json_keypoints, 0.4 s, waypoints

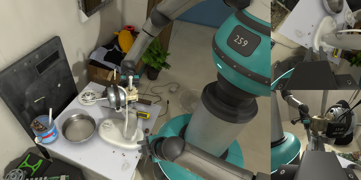R 222 -213 210, 30 95 -6, 95 -30 0, 8. L 238 -75 106, 12 -56 -82, -13 -83 54, 20. Camera 431 223 752, -32 -64 -70, -92 40 6
{"right": {"points": [186.2, -327.3, 217.4, 209.1, -209.0, 209.8, 235.7, -217.4, 209.8]}, "left": {"points": [223.8, -8.0, 205.1, 235.6, -91.2, 117.2, 240.8, -58.2, 95.7]}}

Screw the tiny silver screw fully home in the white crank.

{"right": {"points": [208.1, -332.5, 217.4, 206.5, -211.2, 209.8, 244.0, -216.7, 209.9]}}
